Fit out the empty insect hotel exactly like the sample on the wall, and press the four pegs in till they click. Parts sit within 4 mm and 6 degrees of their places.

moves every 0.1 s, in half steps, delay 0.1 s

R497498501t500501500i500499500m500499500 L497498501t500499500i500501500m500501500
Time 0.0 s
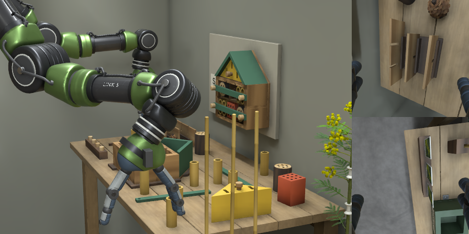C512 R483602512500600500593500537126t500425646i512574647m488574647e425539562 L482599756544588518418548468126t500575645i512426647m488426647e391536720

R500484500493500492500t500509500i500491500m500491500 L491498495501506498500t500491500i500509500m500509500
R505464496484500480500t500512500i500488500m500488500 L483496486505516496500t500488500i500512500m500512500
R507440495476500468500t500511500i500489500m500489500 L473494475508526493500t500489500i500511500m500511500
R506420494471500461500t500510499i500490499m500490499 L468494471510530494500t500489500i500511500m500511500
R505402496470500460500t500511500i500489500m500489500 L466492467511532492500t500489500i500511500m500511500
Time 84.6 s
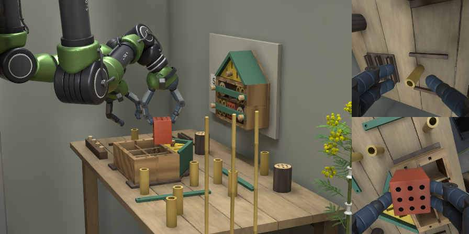C512 R486590661499600499401499485046t500469645i512532647m488532646e445550577 L459605727537589528409541489042t500530645i512470646m488471646e384550662

R404538552501462503500 L478498552509540528500
R435536534502474501500 L478498552509542528500
R464524519 L479498550508542527500
R484510507 L479498550506542526500
L479498550503542527500
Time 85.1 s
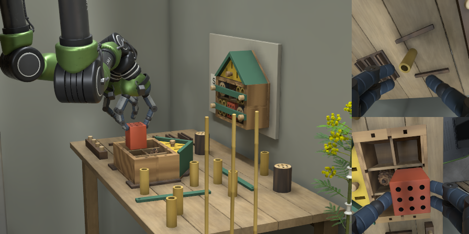C512 R468597671498600499408498462046t500469645i512532647m488532646e444550579 L454605738527593525404523519042t500530645i512470646m488471646e389550666

L480498548500542528500
R499498497 L480500548496542528500
L482498545492540527500
L483498543487538527500
L485498540483536527500
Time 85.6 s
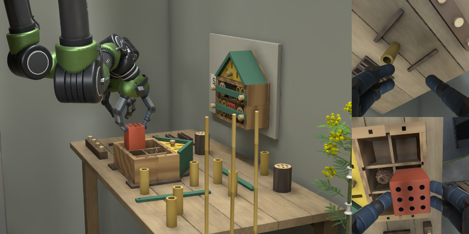C512 R468597672498600499408498461046t500469645i512532647m488532646e444550579 L450605748515597517412506546042t500530645i512470646m488471646e393549671

L488498534475534527500
L490498526477526524500
L494496515485516514500
hold
hold
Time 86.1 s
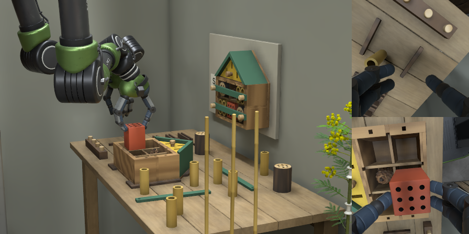C512 R468598672498600499408498461046t500469645i512532647m488532646e444550579 L447605754500600501423500564042t500530645i512470646m488471646e400547680

hold
L499498497
hold
hold
R501500498 L501498498
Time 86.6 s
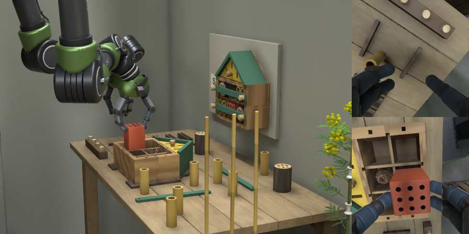C512 R468597672498600499408498461046t500469645i512532647m488532646e444550579 L447605755500600500424500564042t500530645i512470646m488471646e401547680

R502500497 L502498497
hold
hold
hold
hold
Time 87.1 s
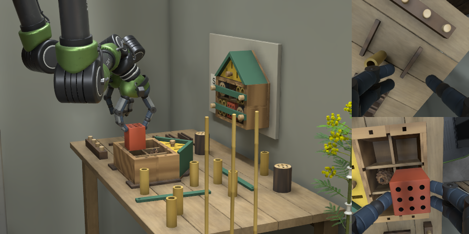C512 R468598671498600499408498461046t500469645i512532647m488532646e444550579 L447605754500600500424500564042t500530645i512470646m488471646e401547680

R499498497497498501500
R501498498
hold
R501500498
R499506497
R499514497
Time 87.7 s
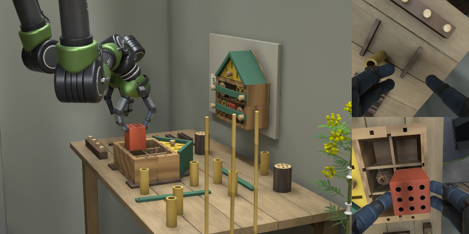C512 R468598672498600498408497460046t500469645i512532647m488532646e444550580 L447605755500600500424500564042t500530645i512470646m488471646e401547680

R499530497
R499544497
R499558497
R499562497
R499556497500500500500
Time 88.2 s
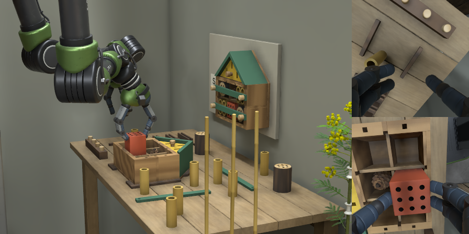C512 R468606672498600498408497460046t500469645i512532647m488532646e444550580 L447605754500600500424500564042t500530645i512470646m488471646e401547680

R499542497
R499526497
hold
hold
hold
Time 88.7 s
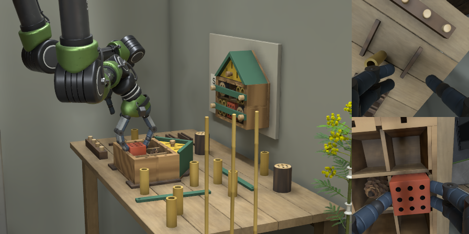C512 R468612671498600498408497460046t500469645i512532646m488532646e444550580 L447605754500600500424500564042t500530645i512470646m488471646e401547680

Rt500511498i500490498m500490498 L514504487500514500500
R499500497t500504500i500496500m500496500 L530510475498528499500
Rt500499500i500501500m500501500 L545518465498540499500
R499498497t500498500i500502500m500502500 L548520463498546499500
R503486495t500497499i500504500m500504500 L549520461497546498500
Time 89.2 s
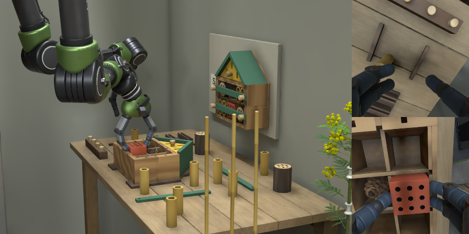C512 R469612672497600498408497460048t500467645i512532647m488532646e444550580 L452607751500600499434501575042t500530645i512470646m488471646e401547679

R511472492500502500500t500497500i500505500m500505500 L549522461497546498500
R541460484500508500500t500491500i500509500m500509500 L543524464497540496500
R573454472500512500500i500507500m500507500 L535526471499534497500
R605458460501516498500 L521520482499522497500
R622464454501518498500 L511512488
